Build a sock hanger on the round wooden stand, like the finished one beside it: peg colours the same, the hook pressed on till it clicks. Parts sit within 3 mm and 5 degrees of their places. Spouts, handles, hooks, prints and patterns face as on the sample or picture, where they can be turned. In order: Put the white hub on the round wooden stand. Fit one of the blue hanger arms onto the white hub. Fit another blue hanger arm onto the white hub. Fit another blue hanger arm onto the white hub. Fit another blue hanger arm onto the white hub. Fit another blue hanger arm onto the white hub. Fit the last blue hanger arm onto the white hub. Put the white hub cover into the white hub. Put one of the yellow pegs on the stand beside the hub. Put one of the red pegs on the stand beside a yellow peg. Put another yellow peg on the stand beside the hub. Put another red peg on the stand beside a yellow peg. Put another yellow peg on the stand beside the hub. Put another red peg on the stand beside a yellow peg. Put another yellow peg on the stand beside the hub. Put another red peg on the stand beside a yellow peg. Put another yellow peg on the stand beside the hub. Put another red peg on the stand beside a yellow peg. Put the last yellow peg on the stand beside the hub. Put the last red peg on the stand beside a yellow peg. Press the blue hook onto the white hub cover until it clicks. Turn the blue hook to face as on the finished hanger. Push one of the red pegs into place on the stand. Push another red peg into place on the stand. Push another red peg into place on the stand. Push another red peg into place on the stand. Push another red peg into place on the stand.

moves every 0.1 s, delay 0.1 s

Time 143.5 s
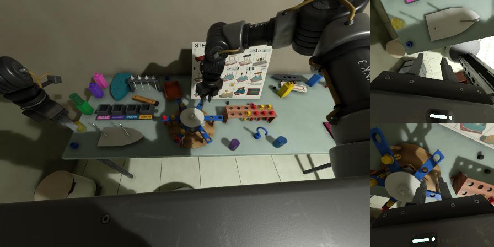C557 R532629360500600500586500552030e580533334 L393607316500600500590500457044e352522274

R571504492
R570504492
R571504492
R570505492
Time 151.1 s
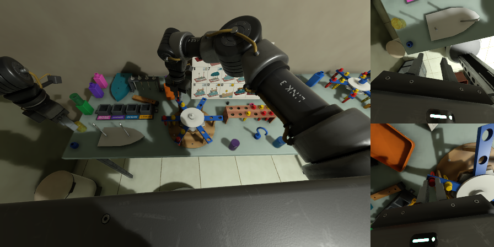C557 R491635374500600500587500451029e532546331 L393607316500600500590500457044e353522274

hold
hold
hold
R501492500
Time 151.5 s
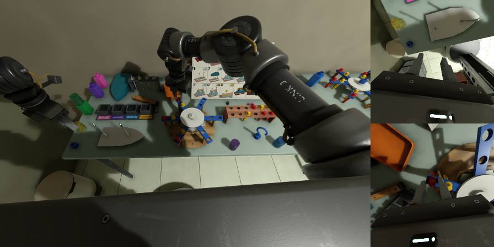C557 R491635374500600500587500451030e531546331 L393607316500600500590500457044e353522274

R504484499
R514480497
R527483494
R544490490
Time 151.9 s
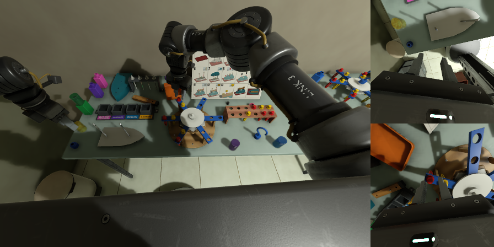C557 R496629373500600500587500451030e539540333 L394608316500600500590500457044e353522274

R557497488
R565503486e573489506
R567504485e572491501
R568504484
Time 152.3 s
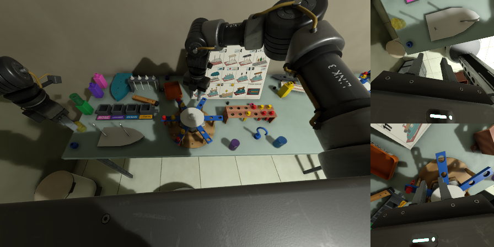C557 R518629367500600500587500451030e565536335 L393607316500600500590500457044e352522274

R568504484
R568505484
R568505485
R567505485
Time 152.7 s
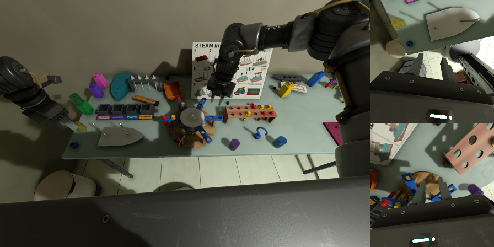C557 R544631361500600500587500451030e591536331 L393607316500600500590500457044e353522274

R567505485e557498477
R566505485
R563506486
R552511488
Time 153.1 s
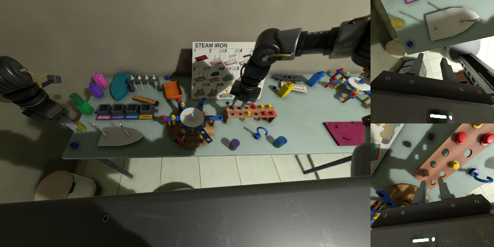C557 R572633355500600500587500451030e612536322 L393607316500600500590500457044e353522274

R539516491
R522518495
R509516498
R501510500
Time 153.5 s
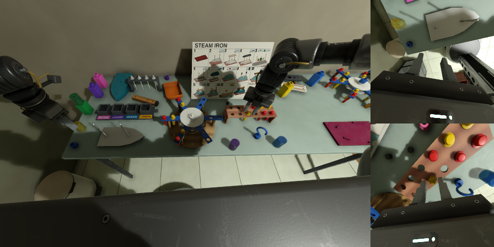C557 R580639353500600500587500451030e619540318 L393607316500600500590500457044e352522274

hold
hold
hold
hold
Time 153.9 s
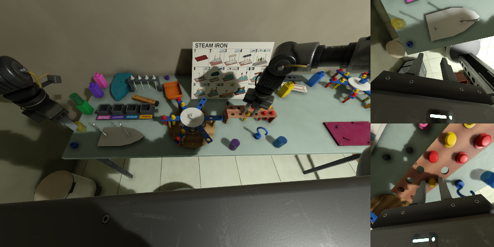C557 R580640353500600500587500451030e619540318 L393607316500600500590500457044e353522274

R500500500500499500479
hold
hold
hold
hold
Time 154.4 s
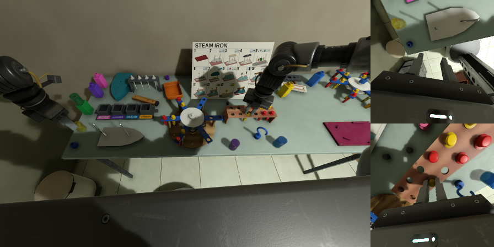C557 R580640353500600500588500452015e619540318 L393607316500600500590500457044e353522274

hold
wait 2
R500490499
R500479499
R500465500e503477494
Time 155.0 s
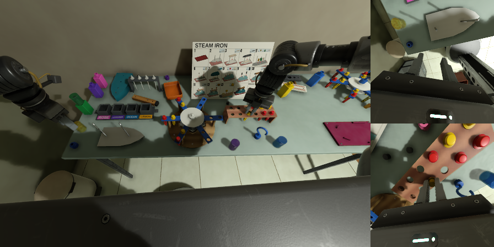C557 R580635353500600500588500452015e620539317 L393607316500600500590500457044e353522274

R499458500500501500500e502472493
R494459498500503500500
R486466493500507500500
R471476486500514500500
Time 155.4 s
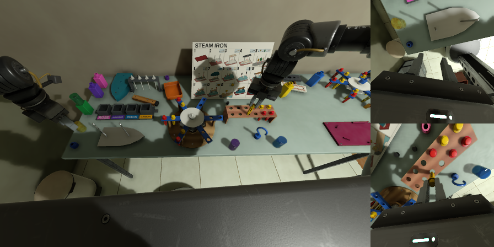C557 R577620352500600500585500447015e620529315 L393607316500600500590500457044e353522274

R457483480500521500500
R446491475500527500500
R440494472500530500500e464494521
R437497470499532500500e454486522
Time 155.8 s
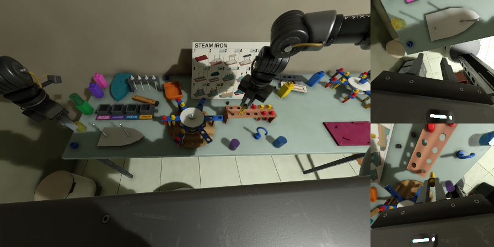C557 R559617344500600501565500424015e611527321 L393607316500600500590500457044e353522274

R437497470499532501500e448482520
R438497470500532501500
R438496470500531501500
R443498473500529501500
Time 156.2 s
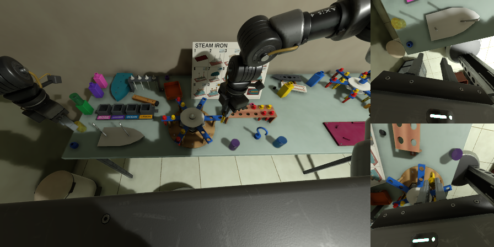C557 R532616331500600501524501403015e591522328 L393607316500600500590500457044e353522274

R450501477499525500500
R465505484500518500500
R479508490500512500500
R491507495
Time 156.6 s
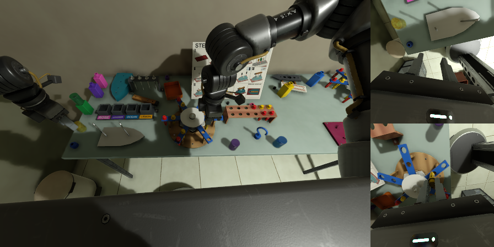C557 R520618325501600501502501400015e575523332 L394607316500600500590500457044e353522274

R498505498
hold
hold
hold
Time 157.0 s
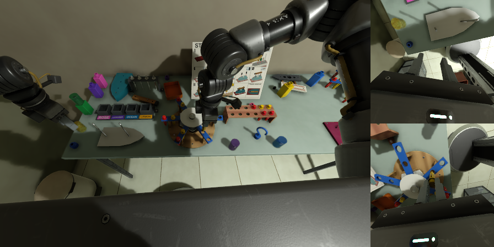C557 R519619325500600501501501400015e574524333 L393607316500600500590500457044e353522274

hold
hold
hold
R500504500500500501500
R500508500499500501500e501503501
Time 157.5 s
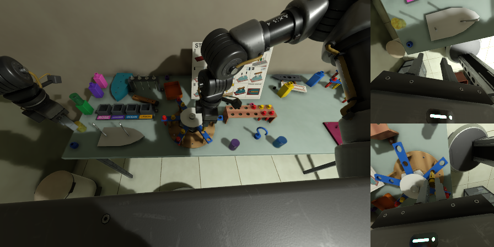C557 R519619325500600501501501400015e574525333 L393607316500600500590500457044e353522274

R500516500499500501500
R500522500
R501527499
R500527500
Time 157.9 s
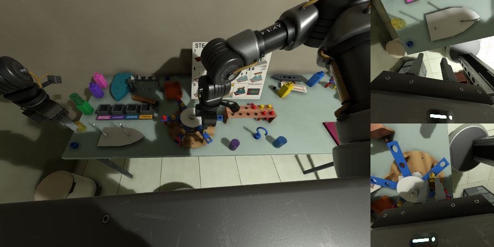C557 R520627325499600500501500400015e574530334 L393607316500600500590500457044e353522274

R500522500
R500516500
R500511500
R500509499
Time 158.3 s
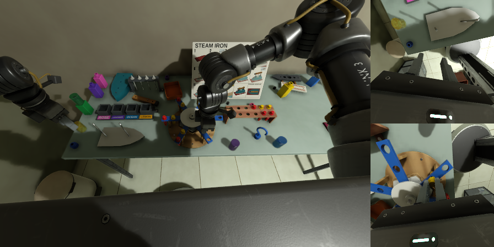C557 R520634325499600500501500400015e573536335 L393607316500600500590500457044e353522274

R500506500
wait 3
R501500500500500500515
hold
hold
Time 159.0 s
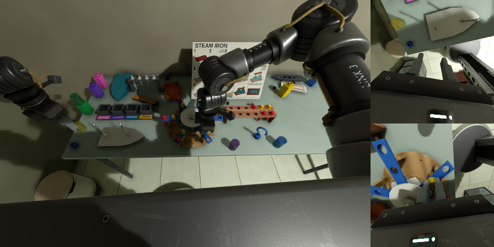C557 R520635325499600500501500400015e573538335 L393607316500600500590500457044e353522274

hold
hold
hold
hold
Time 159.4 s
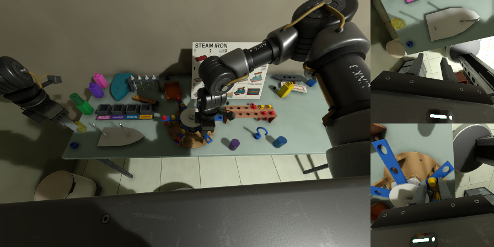C557 R520635325499600500501500400030e573538335 L393607316500600500590500457044e353522274

hold
R501491500
R503483501500498500500
R512480507500494500500
R524484513500489500500
R540492522500483500500e541488490
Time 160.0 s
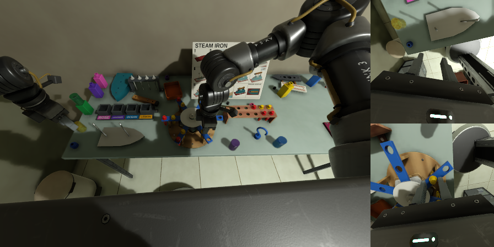C557 R523630327499600500506500400030e579533334 L393607316500600500590500457044e353522274

R553499529500478500500
R560503533500475500500
R561504533500474500500
R561505533501474500500
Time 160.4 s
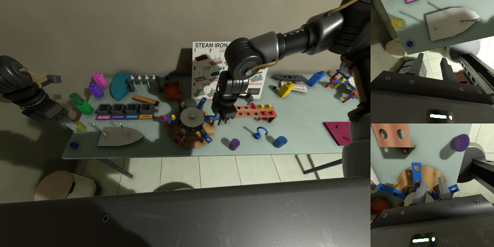C557 R542629338499600499534500406030e598531328 L393607316500600500590500457044e353522274

R561505533501474500500e541501481
R562505534501473500500e534499482
R561505535501473499500e529501484
R561506534501473499500e526510486
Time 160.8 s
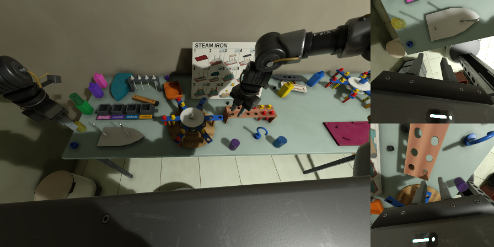C557 R566631350499600499564500423030e612532321 L393607316500600500590500457044e353522274

R558507532500474499500e521512489
R548512527500478500500e514513493
R536516520501484500500e510517496
R520518511501491500500e505517499
